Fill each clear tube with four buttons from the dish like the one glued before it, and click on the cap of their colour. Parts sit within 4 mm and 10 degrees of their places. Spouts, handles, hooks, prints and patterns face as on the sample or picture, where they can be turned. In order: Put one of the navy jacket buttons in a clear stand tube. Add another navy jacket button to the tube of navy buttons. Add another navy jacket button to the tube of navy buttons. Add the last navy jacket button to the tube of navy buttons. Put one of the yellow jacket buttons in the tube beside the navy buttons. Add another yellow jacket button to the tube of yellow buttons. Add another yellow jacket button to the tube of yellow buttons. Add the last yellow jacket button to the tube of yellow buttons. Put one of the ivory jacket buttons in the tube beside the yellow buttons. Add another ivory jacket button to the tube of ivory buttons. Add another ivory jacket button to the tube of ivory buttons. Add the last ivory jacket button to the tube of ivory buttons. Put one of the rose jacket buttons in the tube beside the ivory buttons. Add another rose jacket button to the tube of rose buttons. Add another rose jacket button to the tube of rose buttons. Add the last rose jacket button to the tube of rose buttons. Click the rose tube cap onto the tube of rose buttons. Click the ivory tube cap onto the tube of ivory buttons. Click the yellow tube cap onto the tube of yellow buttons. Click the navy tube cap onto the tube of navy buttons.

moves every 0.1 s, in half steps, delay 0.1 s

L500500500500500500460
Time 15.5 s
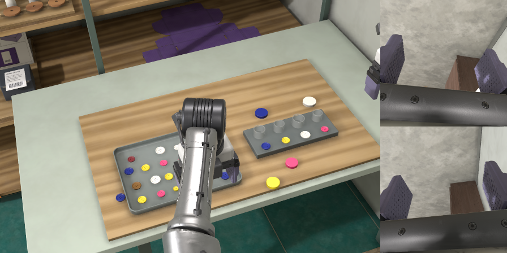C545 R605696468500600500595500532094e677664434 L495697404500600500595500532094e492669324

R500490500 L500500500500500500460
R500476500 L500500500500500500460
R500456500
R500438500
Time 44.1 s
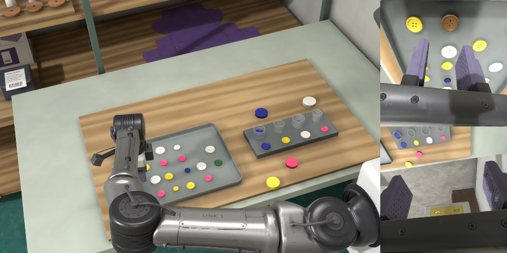C545 R583668538500600500595500532094e644655495 L445763464500600500485500599037e459704385

L438526471e501506490
L458534480499496503500e499510498
L477532491e498516501
L493526497
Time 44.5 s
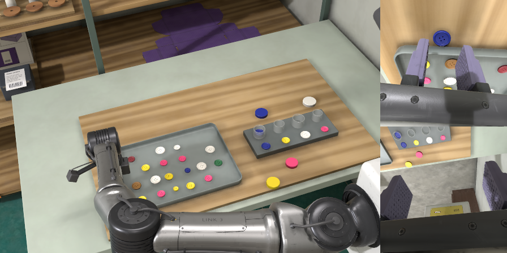C545 R583668538500600500595500532094e644655495 L431769457500600500481500598037e459706383

L500514500
hold
hold
L501514502
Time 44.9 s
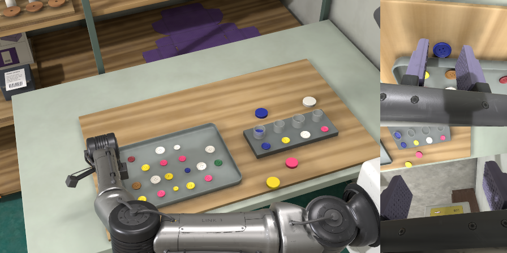C545 R583668538500600500595500532094e644655495 L430772457500600500481500598037e459707383

L503526501
L503528501
L500522500
L500512500
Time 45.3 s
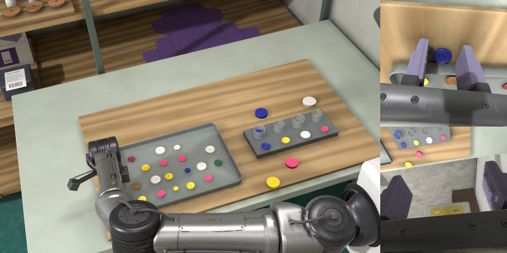C545 R583668538500600500595500532094e644655495 L430777457500600500481500598037e459708384

hold
L500500500
L500500500500500500462
hold
hold
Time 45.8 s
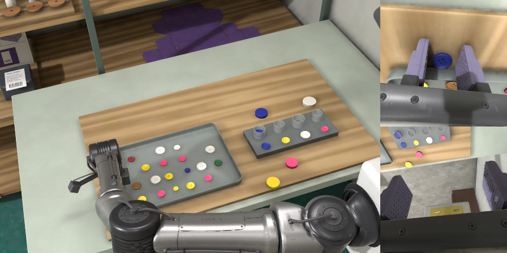C545 R583668538500600500595500532094e644655495 L430778457500600500481500598037e459709384

hold
hold
hold
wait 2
L497480499
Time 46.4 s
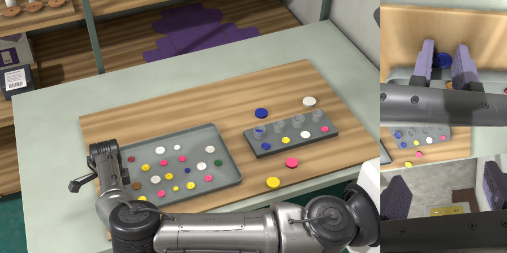C545 R583668538500600500595500532094e644655495 L430778457500600500481500598026e459709384

L497458499
L505434504500502500500
L518422510500506500500
L548436526500510500500
